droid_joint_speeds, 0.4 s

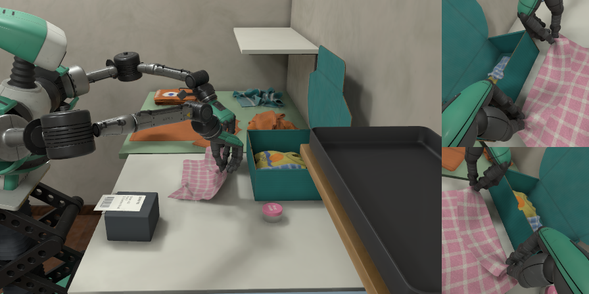R joints 123 36 -108 83 100 -47 8, 656 -88 895, 0 0 -100, 79 62 0, 0, tips 15 40 124, 22 51 126, 5 50 125, -12 47 122, -28 49 109. L joints 115 40 -98 84 94 -52 7, 655 104 892, 0 -1 -100, -78 62 -1, 0, tips 14 -38 125, 21 -49 125, 5 -50 127, -12 -47 122, -28 -49 109. Torso joints 144. Base. Camera 597 -1155 1418, 4 92 -40, 100 -5 0

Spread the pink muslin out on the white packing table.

[-0.02, -0.01, 0.00, -0.03, 0.00, 0.00, -0.02, 1.00, 0.000, 0.000, 0.000, 0.000, 0.000, 0.000, 0.000, 0.000, 0.000, 0.000, 0.000, 0.000, 0.000, 0.000, 0.000, -0.01, -0.02, 0.01, -0.04, 0.02, -0.01, -0.03, 1.00, 0.000, 0.000, 0.000, 0.000, 0.000, 0.000, 0.000, 0.000, 0.000, 0.000, 0.000, 0.000, 0.000, 0.000, 0.000, 0.000, 0.000, 0.000, 0.000]
